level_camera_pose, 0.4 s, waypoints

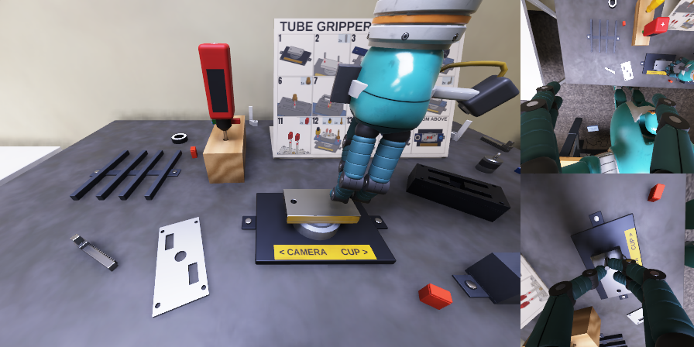R 113 152 175, -1 100 2, -26 2 -96, 4, tips 0 -9 144, 12 9 144, -12 16 147. L -240 -223 173, 0 100 0, 100 0 0, 126, tips 0 75 145, 12 -74 147, -12 -74 147. Base. Head 0 38. Camera 234, 0 61 79, 100 0 0
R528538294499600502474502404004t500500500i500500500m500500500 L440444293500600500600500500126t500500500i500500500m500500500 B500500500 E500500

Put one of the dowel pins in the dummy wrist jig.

R528541294499600502474502404000t500502499i500497498
